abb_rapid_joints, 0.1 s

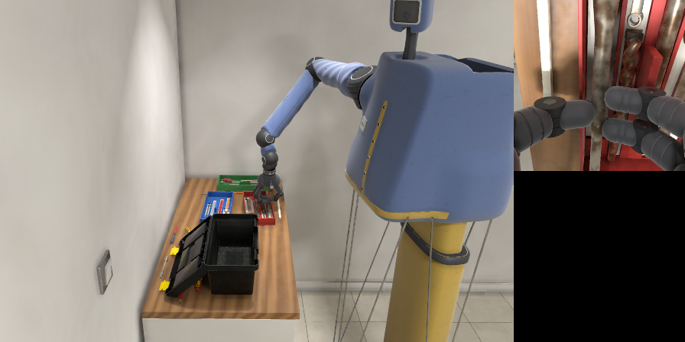R joints 59 89 -105 116 -53 -31 115, 356 -685 42, -2 -24 -97, 100 -6 0, 6, tips 0 -15 159, 15 14 160, -15 14 160. Torso joints 904. Base. Camera 718 1294 1061, -14 -91 -39, -99 15 1
MoveAbsJ [58.8,89.2,-104.9,115.6,-53.4,-31.3,115.5], vmax, fine, tool0;
g_MoveTo 6.4;
Set_thumb [0.0,-15.3,158.8];
Set_index [15.2,13.5,160.0];
Set_middle [-15.2,13.6,160.0];
Set_torso [904.3];
Set_base [0.0,0.0,0.0];

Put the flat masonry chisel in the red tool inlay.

MoveAbsJ [58.9,89.4,-104.9,115.7,-53.3,-31.2,115.3], vmax, fine, tool0;
g_MoveTo 10.4;
Set_thumb [0.0,-17.8,158.2];
Set_index [15.2,16.6,159.5];
Set_middle [-15.2,16.1,159.5];
